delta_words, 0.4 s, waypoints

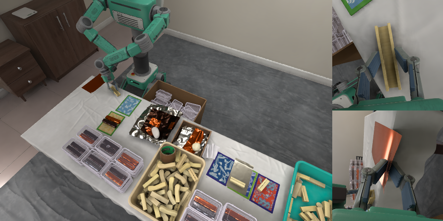R -512 1093 1173, -54 31 -78, 17 95 26, 3. L -389 1076 1015, 32 87 -37, -76 0 -65, 28. Base. Camera 1095, 0 80 61, 100 0 0

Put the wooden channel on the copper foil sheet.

R right 0 tipaway 0 close 3 L right 1 up 2 tipaway 0 close 10 B500500500
